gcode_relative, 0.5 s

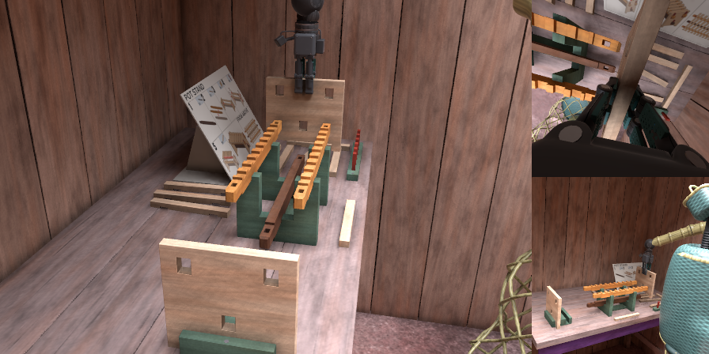R 642 -489 281, 0 0 -100, -26 -97 0, 20. Base. Camera 807 926 621, -4 -92 -40, -100 4 0

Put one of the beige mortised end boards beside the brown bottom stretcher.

G91 G1 X-0.4 Y-0.4 Z-62.9 A0.0 B0.0 C0.0 S0.2
